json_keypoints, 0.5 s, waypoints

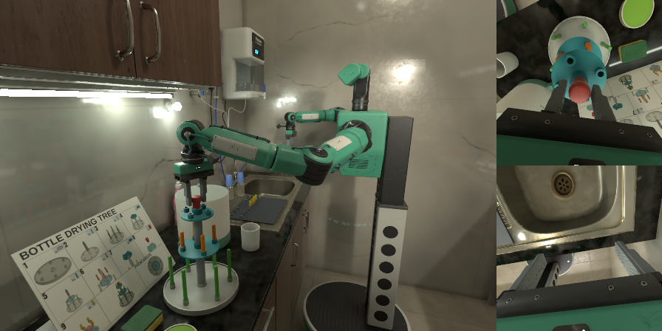R 476 -449 289, 0 0 -100, -1 -100 0, 110. L 538 747 316, 0 0 -100, 52 86 0, 39. Base. Camera 120 1424 609, 33 -91 -23, -94 -34 -2
{"right": {"points": [476.2, -449.7, 409.2, 477.0, -384.2, 289.4, 475.5, -514.2, 288.9]}, "left": {"points": [537.8, 747.1, 436.0, 553.0, 772.4, 316.0, 522.5, 721.9, 316.0]}, "base": [0.0, 0.0, 0.000]}

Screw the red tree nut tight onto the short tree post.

{"right": {"points": [476.4, -449.8, 409.0, 477.3, -384.2, 289.4, 475.7, -514.1, 288.7]}, "left": {"points": [538.3, 747.2, 435.5, 543.0, 755.9, 315.5, 533.7, 738.1, 315.5]}, "base": [0.0, 0.2, 0.000]}
